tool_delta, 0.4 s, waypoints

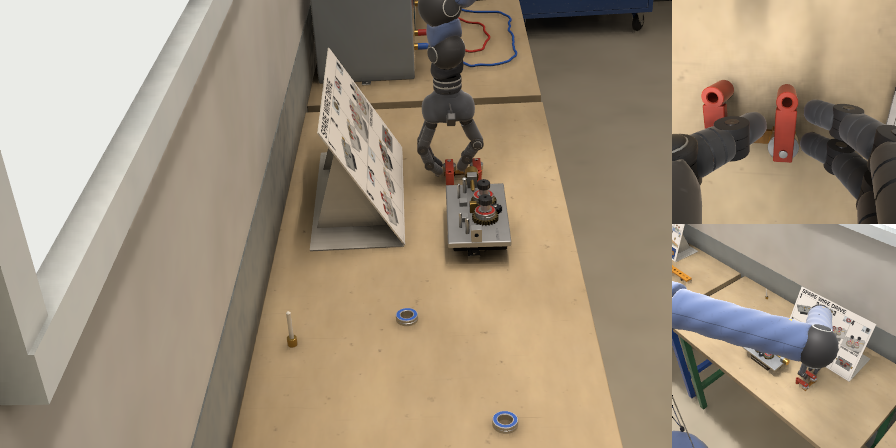R 159 1083 1981, 0 100 -1, -100 0 7, 30, tips 0 -27 176, 15 26 178, -15 26 178. Base. Camera 1124, -4 52 85, 100 8 0

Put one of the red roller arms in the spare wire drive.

R500501500499499501487t500507500i500493500m500493500 B500500500
